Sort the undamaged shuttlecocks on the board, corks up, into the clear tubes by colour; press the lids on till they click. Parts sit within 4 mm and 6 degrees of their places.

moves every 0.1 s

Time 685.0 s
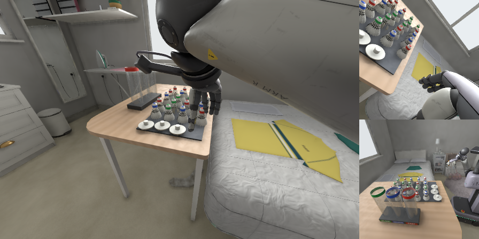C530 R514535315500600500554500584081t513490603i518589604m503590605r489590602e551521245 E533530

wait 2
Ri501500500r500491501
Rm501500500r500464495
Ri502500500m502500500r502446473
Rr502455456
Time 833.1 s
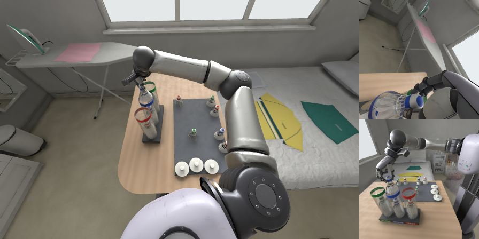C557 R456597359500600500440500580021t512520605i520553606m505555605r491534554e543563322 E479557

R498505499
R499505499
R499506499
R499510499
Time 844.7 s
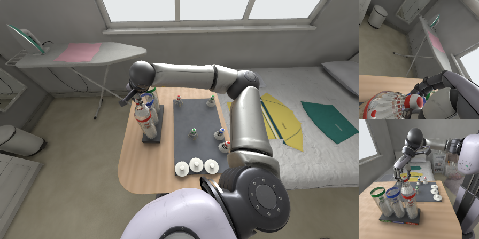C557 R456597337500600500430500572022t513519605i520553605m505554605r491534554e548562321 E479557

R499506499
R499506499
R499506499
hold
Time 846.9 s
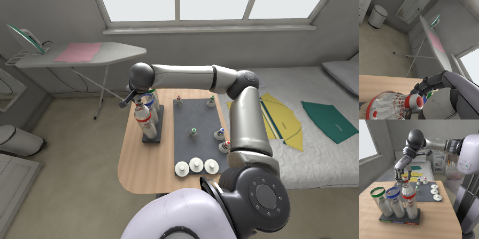C557 R456598336500600500430500572022t513519605i520553605m505554605r491534554e548563321 E479557

R499502496e501501500
R500504498e499502500
R500505499
R500505499
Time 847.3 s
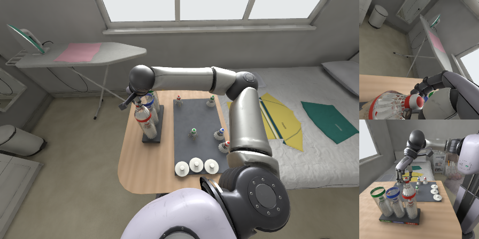C557 R456599335500600500430500572022t513519605i520553605m505554605r491534554e548564321 E479557

hold
R499503499
hold
hold
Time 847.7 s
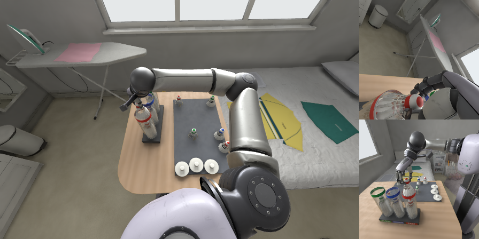C557 R456600335500600500430500572022t513519605i520553605m505554605r491534554e548565321 E479557

hold
R499505499500500499500
R499512499
R498524499500500498500
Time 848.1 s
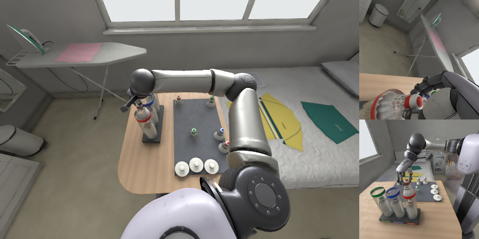C557 R456603335501600500430501572022t513519605i520553605m505554605r491534554e548565321 E479557

R498534499500500498500
R498538498
R498535498500500498500
R498524498
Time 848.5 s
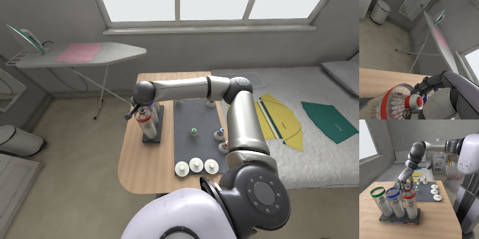C557 R455614335503600500430502572022t513519605i520553605m505554605r491534554e547569321 E479557

R499513499
hold
hold
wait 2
Rt500501500i500499500
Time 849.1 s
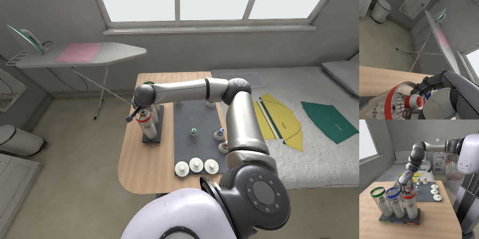C557 R456616335503600500430502572022t513519605i520553605m505554605r491534554e546570322 E479557

R499498499t499500500i500499500m500499500
R499496499t500498500i500502500m500502500
R500493500t500497500i500503500m500503500
R506488503t500496500i500505500m500505500
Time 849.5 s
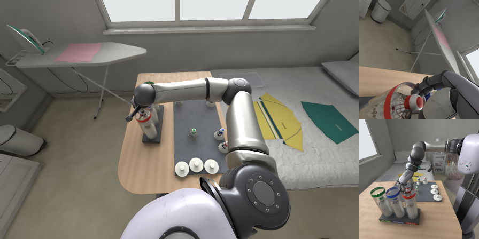C557 R455615335503600500430502572025t512517605i520554605m505555605r491534554e546570322 E479557

R515483508500501501500t500493500i500511500m500510500e516497497
R530485518500504501500t500490500i500515500m500514500r500500501e529499494
R544489527501508501500t500493500e541500490
R555497534501512501500r500500502e545502487
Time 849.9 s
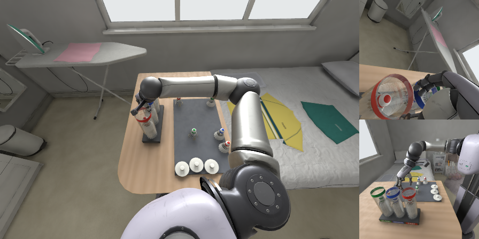C557 R463611340502600500433502574047t512509605i520568606m505568605r491534554e554569320 E479557

R560503537500514501500e548504483
R561509538500515501500e547506481
R561513538500515501500e543507480
R561515538500515501500e538507479
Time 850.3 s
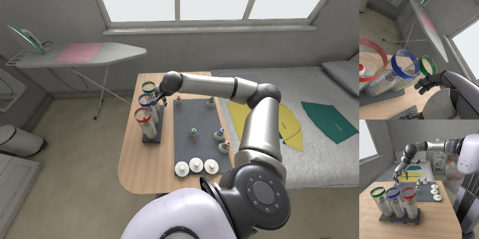C557 R481613352501600500445501583050t512507605i520570606m505570605r491534556e568570315 E479557

R561517538500515500500
R561519538500516500500
R560520538501516500500
R560522538501516500500
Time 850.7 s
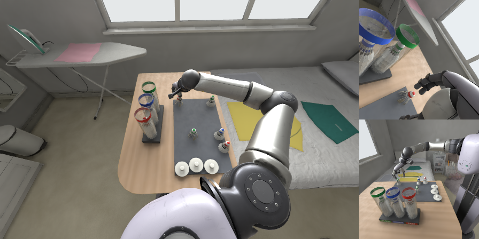C557 R500619364500600499459500591050t512507605i520570606m505571605r491534556e578572309 E479557

R560524537500515500500
R559525537500515500500
R559526537500515499500e510508491
R558527537501516499500e506510494
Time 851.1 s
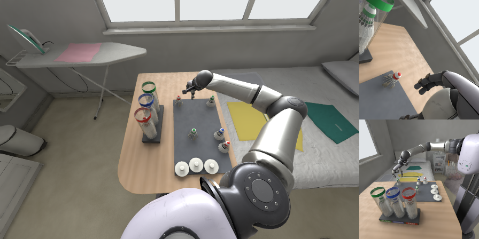C557 R519627376500600499475501597050t512507605i520570605m505571605r491534556e582573305 E479557

R558529536501516499500
R557530536501516500500
R557532535500515500500
R556533535500515500500
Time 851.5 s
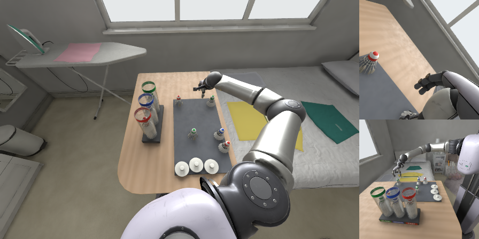C557 R537636388500600500492500600050t512507605i520570606m505571605r491534556e583576305 E479557

R555534534500515500500
R552535533501515499500
R547535529501514499500
R537530523501510499500
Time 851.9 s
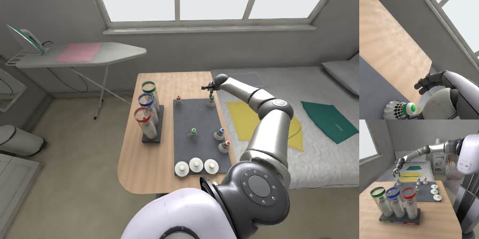C557 R554647399500600499508501600050t512507605i520570605m505571605r491534556e577580308 E479557

R526524516
R515516509
hold
hold
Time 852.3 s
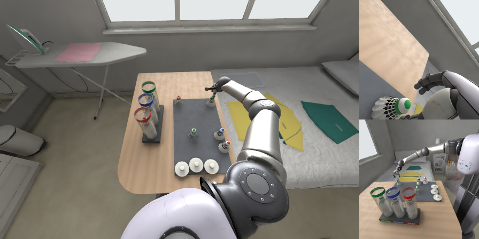C557 R561654403500600500513500599050t512507605i520570605m505571605r491534556e573583311 E479557

hold
hold
hold
R500509499t500506500i500495500m500495500
R500518499
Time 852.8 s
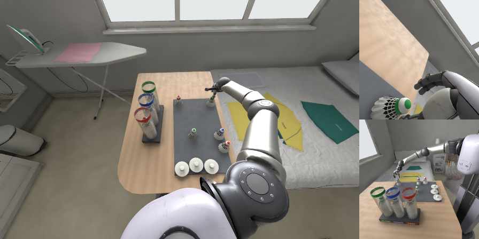C557 R561655403500600500513500599046t512510605i520568606m505569605r491534556e572584311 E479557

R500524498m500495500
R500523499t500504500i500495500m500495500
R500516499t500504500i500495500m500495500
Rt500504500i500494500m500495500
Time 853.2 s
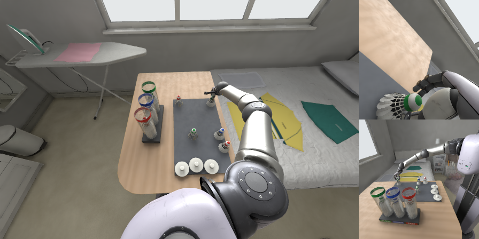C557 R561662403500600500513500599035t512515605i520562606m505562605r491534556e569587312 E479557

Rt500504500i500494500m500495500
Rt500505500i500494500m500495500
Rt500505500i500494500m500495500
Rt500505500i500494500m500495500
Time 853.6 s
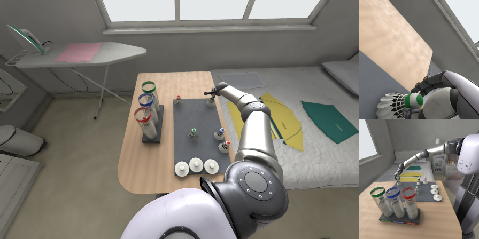C557 R561663403500600500513500599024t513520605i520556606m505557605r491534556e569588312 E479557

Rt500505500i500494500m500495500
R498497498t500501500i500499500m500495500
R495489498t500504499i499497499m500499499
R489478497500499500500i499498499m500500499r500500499e511492495
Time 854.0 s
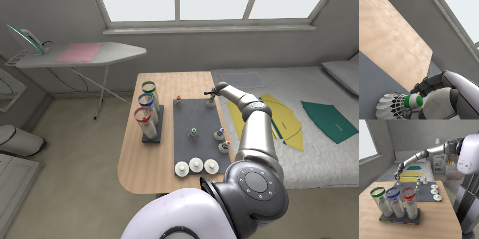C557 R561661403500600500513500599021t512520605i520554606m505554605r491534556e569587312 E479557

R479465495500496500500r500500498
R469454493500493500500t501504499
R460448491500490500500
R455445490500489500500
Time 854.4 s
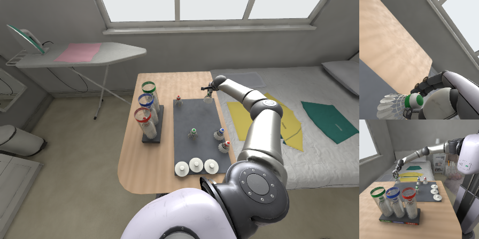C557 R551648401500600500505500600021t512520605i520554606m505555605r491534554e574582310 E479557

R451446490500488500500
R449447489500488500500
R448448489500488500500
R447449488500489500500
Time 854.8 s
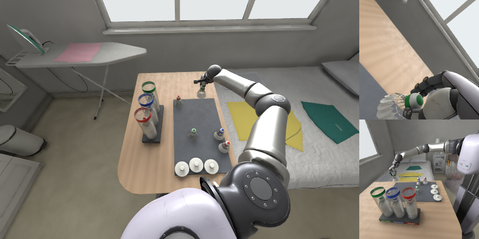C557 R536632398500600500492500600021t513520605i520554606m505555605r491534554e575576310 E479557

R445451488500489500500
R444452488500488500500
R443454488500488500500e483488511
R442455488500488500500e479490512
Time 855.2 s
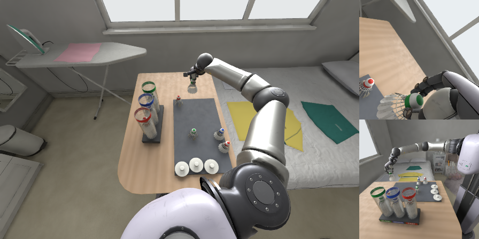C557 R518617395500600500480500598021t513520605i520554606m505555605r491534554e572571313 E479557

R440457488500488500500
R439459487500488500500
R438461487500488500500
R437463487500488500500
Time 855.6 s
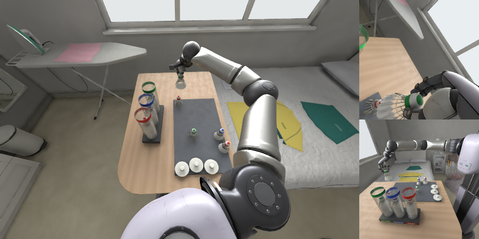C557 R500605391500600500468500595021t513521605i520554606m505555605r491534554e563568317 E479557

R436466486500488500500
R434470486500489500500
R432475486500489501500
R431480486500489500500
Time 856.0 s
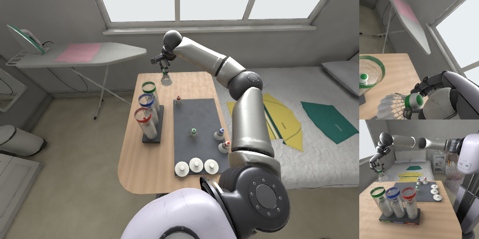C557 R482597388500600500458500591021t513521605i520554606m505555605r491534554e551563320 E479557

R433488486500489500500
R437495486500491500500e452499503
R448501488
R461505491
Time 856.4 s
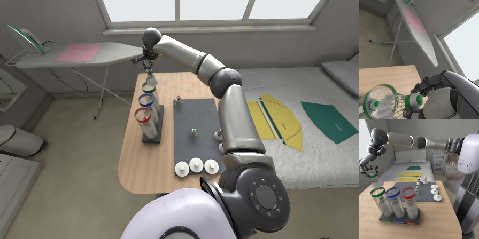C557 R461595384500600499448501586021t513521605i520554606m505555605r491534554e536562322 E479557

R476507494
R488508496501499500500
hold
R499503498
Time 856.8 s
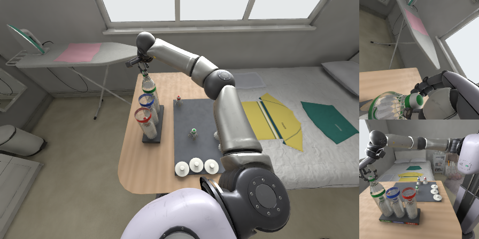C557 R456597383500600500448500585021t513521605i520554606m505555605r491534554e531563321 E479557

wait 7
R500498499
hold
hold
hold
R498501498
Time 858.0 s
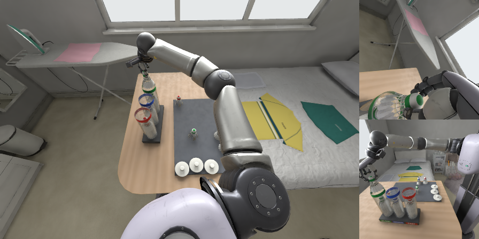C557 R457597383500600500447500585021t513521605i520554606m505555605r491534554e531563321 E479557

R498503499
R498505499
R498505499
R499506498
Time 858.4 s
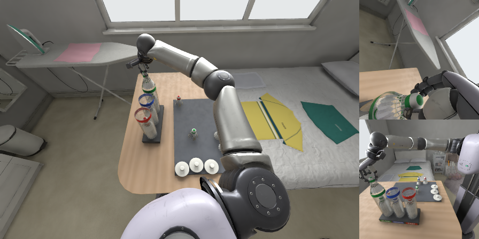C557 R456599383500600500447500585021t513521605i520554606m505555605r491534554e531563322 E479557

R499506498
R500510498
R500514499500500501500
R501525499500500502500
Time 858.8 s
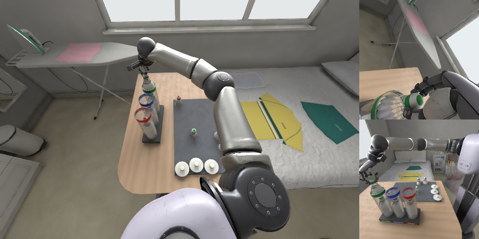C557 R456602383500600500447500585021t513521605i520554606m505555605r491534554e531565322 E479557

R501534499
R502538498500500502500
R501535498500500502500
R500524498
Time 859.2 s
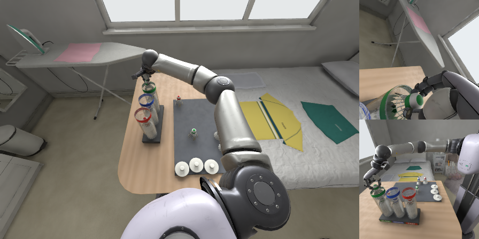C557 R457612383498600500447499585021t513521605i520554606m505555605r491534554e533569322 E479557

hold
hold
hold
hold
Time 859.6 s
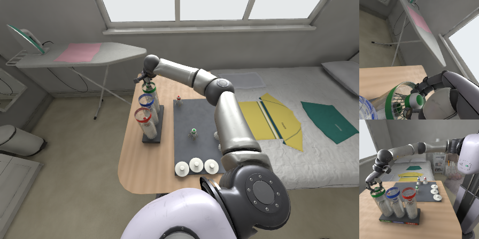C557 R457616383497600500448499585021t513521605i520554606m505555605r491534554e534571322 E479557

hold
Rt500502500i500499500
R500498499t501500500i500499500m500499500
R500496499t500498500i500502500m500502500
R500493499t500497500i500503500m500503500
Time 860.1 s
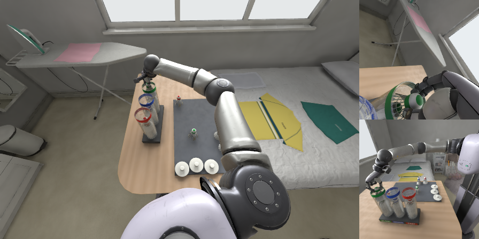C557 R457616383497600500448499585024t513519605i520555606m505556605r491534554e534571322 E479557

R499490498t500496500i500505500m500505500
R499489498500500499500t500493500i500510500m500508500
R499491498t500489499i500514499m500513500r500500501
Rt500492500
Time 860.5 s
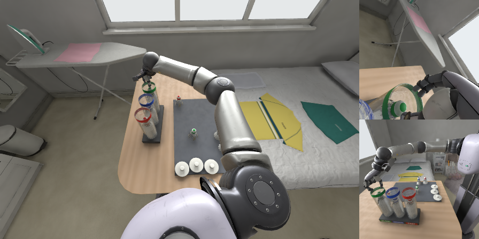C557 R457613383498600500448499585043t513511604i520567606m505566605r491534554e534570322 E479557

hold
R500498499r500500501
hold
hold
R505490495
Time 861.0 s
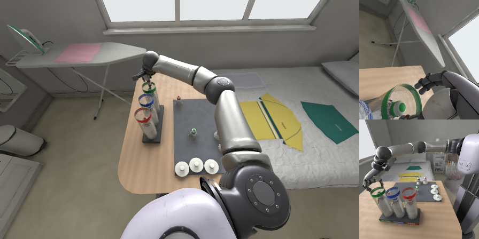C557 R457613383498600500448499585050t512508605i520571605m505571605r491534555e534569322 E479557

R513482491e518495500
R529482481501501500500e540494498
R545490471500502500500e557499495
R557500464500503500500
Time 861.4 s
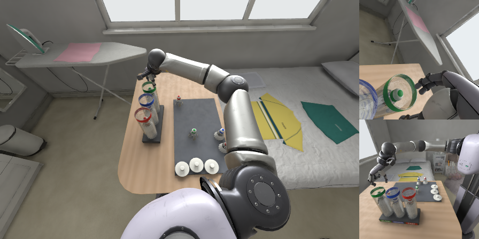C557 R466608377498600500449499586050t513508605i520571605m505571605r491534555e543568322 E479557

R563509460500503499500
R564516458500503499500
R564521458499503499500
R563524458499503499500
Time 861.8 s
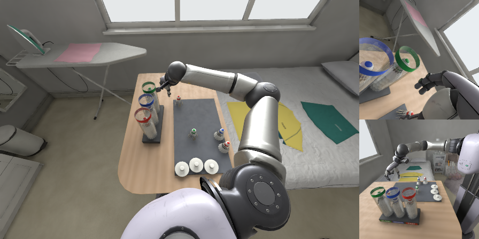C557 R486613365498600501452498587050t513508605i520571605m505571605r491534555e565569316 E479557

R563526458499503498500
R563527459499503498500
R562527459499503498500
R562527460499503499500
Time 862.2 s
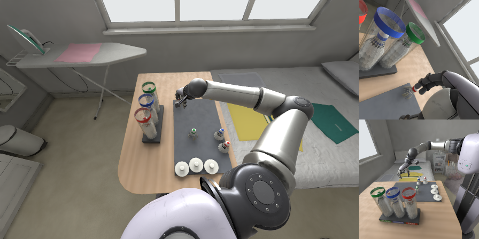C557 R506622353500600500454500589050t513508605i520571605m505571605r491534555e584571304 E479557

R562527460499503500500
R562528460499503500500
R561528460500503500500
R561528460500504499500
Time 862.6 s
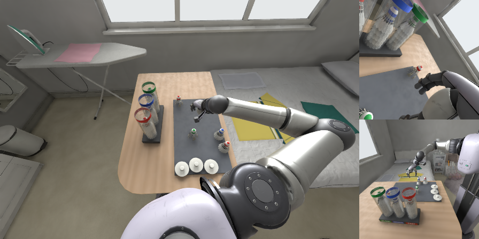C557 R526631341500600500457500590050t513508605i520571605m505571605r491534555e598573285 E479557

R560529461
R561529461499503500500
R561529461499503500500e512486430
R561530461500504500500
